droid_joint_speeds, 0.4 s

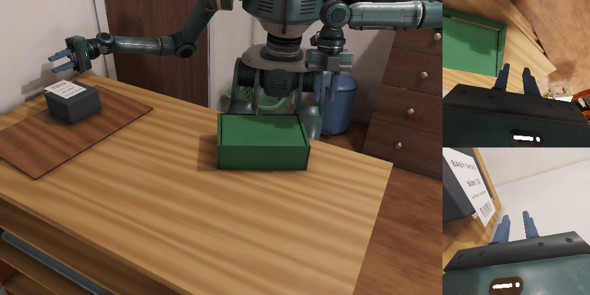R joints -19 26 62 91 97 -32 28, 329 -709 140, 91 -41 -1, 0 -3 100, 28. L joints 92 39 -90 117 -100 90 -92, 425 123 161, 20 3 -98, -16 99 0, 29. Torso joints 396. Base. Camera 1357 -3 653, -79 -13 -59, -17 99 1

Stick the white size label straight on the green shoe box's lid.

[0.01, -0.01, 0.01, -0.02, 0.01, 0.00, -0.06, 0.75, 0.00, 0.00, 0.00, 0.00, 0.00, 0.00, 0.00, 0.74, 0.000, 0.000, 0.000, 0.000]
